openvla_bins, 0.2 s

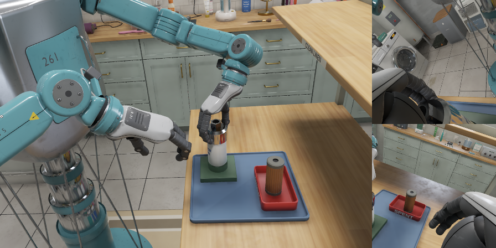R -47 53 592, 15 57 81, 98 0 -18, 55, tips 15 12 124, 21 82 125, 4 82 125. L 78 22 807, 9 86 51, 73 -40 55, 52, tips 15 -12 125, 22 -79 126, 4 -79 126. Base. Camera 1378, -9 -85 -51

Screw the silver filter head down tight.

128 128 128 128 128 128 148 128 128 128 128 128 128 128 128 128 128 128 128 130 149 142 145 128 131 128 128 126 128 128 127 128 128 128 128
